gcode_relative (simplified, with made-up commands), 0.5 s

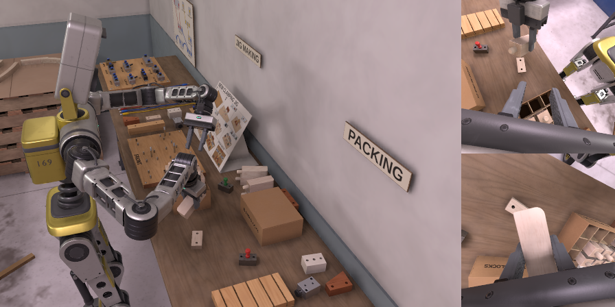R 376 -203 177, 12 27 -96, -56 81 16, 40. L 437 -31 290, -41 -53 -74, -79 62 -1, 40. Base. Camera 110 -1416 1136, 27 81 -53, 95 -32 0

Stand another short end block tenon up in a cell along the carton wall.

T1 G91 G1 X12.6 Y97.9 Z31.1 A2.7 B-17.9 C13.6 S0.2
T2 G91 G1 X0.4 Y-0.1 Z0.6 A0.0 B0.3 C0.2 S40.1
